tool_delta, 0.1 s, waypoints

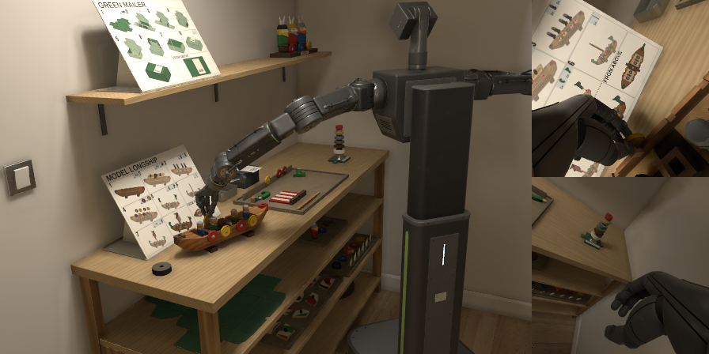R 734 480 2265, 0 100 0, -53 0 85, 19, tips 12 24 105, 20 55 105, 5 55 105, -9 34 56, -18 33 50. L -219 643 1624, -9 98 -18, 68 -7 -73, 2, tips 12 -32 104, 20 -46 105, 5 -46 105, -8 -35 47, -18 -35 43. Base. Camera 1574, -1 30 95, 100 4 0

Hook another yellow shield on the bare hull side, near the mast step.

R499500500500500501501t500500499i500501500r500500499l500500498 L500498510500507501498t501490497i498506497m500506497r500499500l500500500 B500499500
